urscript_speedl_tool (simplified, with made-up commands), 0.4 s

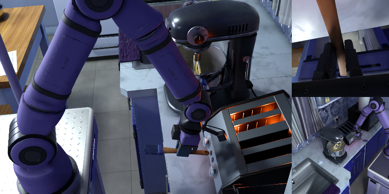R 58 821 717, -22 98 0, 3 0 -100, 17. Camera 920, -5 64 77, 100 7 0

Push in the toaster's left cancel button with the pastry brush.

speedl(in_tool([0.028, 0.000, 0.000, 0.00, 0.00, 0.00]), a=5)
rq_move(255)
